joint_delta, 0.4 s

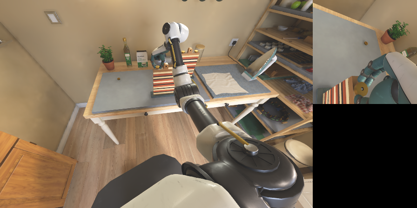R joints 62 24 72 43 -104 -36, 620 -351 294, 0 -1 -100, 78 63 0, 22, tips 15 27 125, 24 64 126, 7 65 125, -10 41 65, -22 39 59. Torso joints 340. Base. Head -29 49. Camera 81 -42 666, 55 -31 -78, -48 -88 2

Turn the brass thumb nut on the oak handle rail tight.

R504501492505496489483t501509498i499494498m500496499r500500499l501500499 B500500500
